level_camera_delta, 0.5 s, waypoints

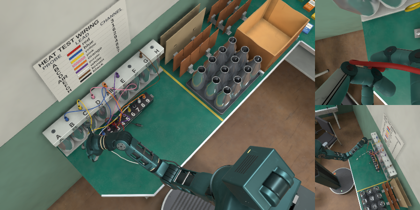R -319 1344 344, -55 83 1, 83 55 2, 22, tips 0 29 105, 12 7 135, -12 7 135. Base. Camera 1505, 1 92 39, 100 -1 0

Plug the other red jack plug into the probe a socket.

R452395521513511564485t500500500i492496494m508496493 B500500500
